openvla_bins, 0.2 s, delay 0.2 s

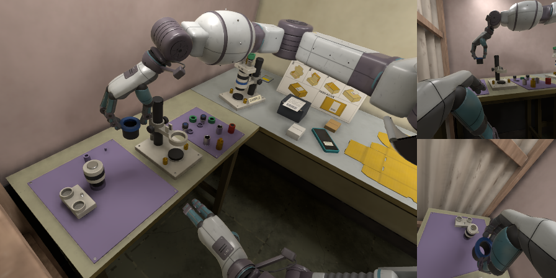R -225 -54 676, -15 74 65, -94 11 -33, 51, tips 21 22 153, 34 93 154, 9 93 154. L 9 235 660, -15 10 98, 71 70 4, 119, tips 21 14 152, 30 -130 154, 6 -130 154. Base. Camera 636, 13 -75 -65

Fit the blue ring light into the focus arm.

159 121 143 128 126 126 78 128 128 128 128 128 128 128 128 128 128 128 128 128 128 128 255 128 128 128 128 128 128 128 128 128 128 128 128
